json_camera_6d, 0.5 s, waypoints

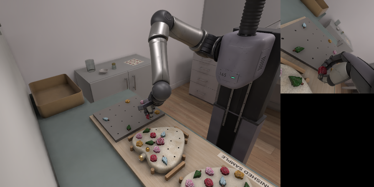R 40 101 757, 5 86 51, -35 -46 82, 19, tips 13 22 104, 20 54 106, 5 55 105, -8 35 48. Base. Camera 569, -5 -86 -51
{"arm": {"position": [0.040, 0.101, 0.757], "rotation": [-0.937, 0.214, -0.275, -0.345, -0.460, 0.818], "gripper": 0.019, "thumb": [0.013, 0.022, 0.104], "index": [0.020, 0.054, 0.106], "middle": [0.005, 0.055, 0.105], "ring": [-0.008, 0.035, 0.048]}, "base": [0.000, 0.000, 0.000]}

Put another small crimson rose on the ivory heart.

{"arm": {"position": [0.077, 0.110, 0.737], "rotation": [-0.718, 0.383, -0.582, -0.695, -0.335, 0.637], "gripper": 0.005, "thumb": [0.014, 0.036, 0.100], "index": [0.019, 0.046, 0.103], "middle": [0.005, 0.047, 0.103], "ring": [-0.008, 0.035, 0.048]}, "base": [-0.001, 0.000, 0.000]}
